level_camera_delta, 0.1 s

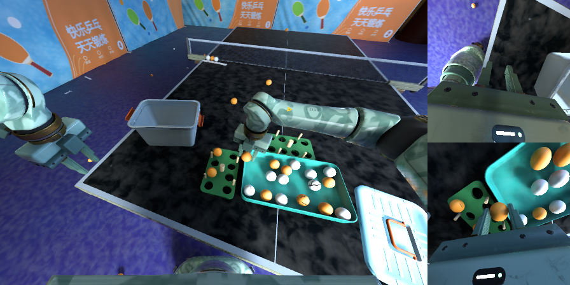R 125 441 308, 0 100 0, 87 0 -50, 38. L -348 339 208, 0 100 0, 22 0 97, 30. Base. Head 0 50. Camera 1299, 0 77 64, 100 0 0

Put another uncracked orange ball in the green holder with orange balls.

R452500473500498500498 L500500500500500500500 B500500500
